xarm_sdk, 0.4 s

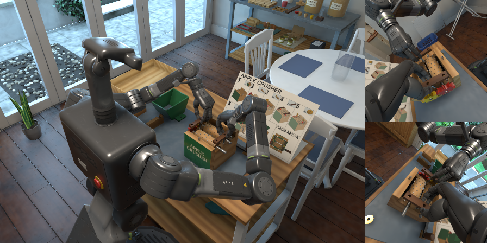R 464 -100 193, 0 0 -100, -1 100 0, 15, tips 15 32 124, 24 61 125, 6 61 125, -10 42 56, -22 42 51. L 463 40 195, -11 0 -99, -1 100 0, 15, tips 15 -33 124, 23 -62 125, 7 -63 125, -10 -42 56, -22 -41 51. Base. Camera -295 -637 1035, 53 55 -65, 72 -69 0
right.set_servo_cartesian([464.0, -99.9, 193.4, -179.8, 0.0, -179.4])
right.set_gripper_position(129)
right.move_thumb(15.2, 31.5, 124.1)
right.move_index(24.1, 61.0, 125.1)
right.move_middle(6.2, 61.1, 125.3)
right.move_ring(-10.4, 41.9, 56.2)
right.move_little(-21.9, 41.6, 50.7)
left.set_servo_cartesian([462.8, 40.0, 194.5, 180.0, -6.5, -179.4])
left.set_gripper_position(129)
left.move_thumb(14.9, -32.8, 124.1)
left.move_index(23.3, -62.1, 125.2)
left.move_middle(6.7, -62.5, 124.9)
left.move_ring(-10.4, -42.1, 56.2)
left.move_little(-21.9, -41.4, 50.9)
base.move(0.0, 0.0, 0.0)

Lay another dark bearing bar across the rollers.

right.set_servo_cartesian([463.5, -99.5, 191.5, -180.0, 0.2, -179.4])
right.set_gripper_position(1)
right.move_thumb(17.1, 53.3, 116.0)
right.move_index(21.6, 50.5, 121.2)
right.move_middle(5.6, 50.3, 120.7)
right.move_ring(-10.6, 42.2, 56.0)
right.move_little(-21.5, 41.6, 50.6)
left.set_servo_cartesian([463.4, 40.3, 190.8, 180.2, -6.3, -179.0])
left.set_gripper_position(1)
left.move_thumb(17.2, -55.3, 115.3)
left.move_index(21.6, -50.2, 121.3)
left.move_middle(6.0, -52.5, 120.8)
left.move_ring(-10.6, -42.3, 56.0)
left.move_little(-21.5, -41.4, 50.8)
base.move(-0.2, 0.1, 0.0)
